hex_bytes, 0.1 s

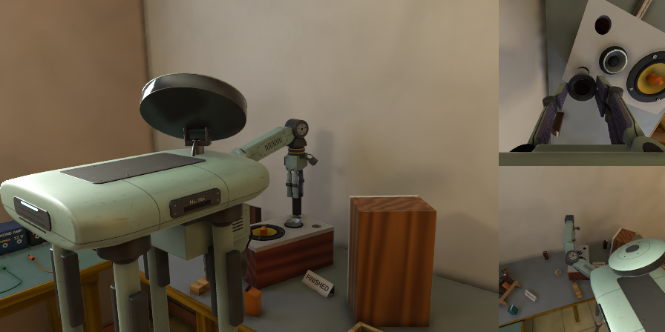R 171 443 1573, 0 100 1, -60 1 -80, 48. Base. Camera 701, -1 21 98, 100 3 0

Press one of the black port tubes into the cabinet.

80180380A800800800ADA800800800
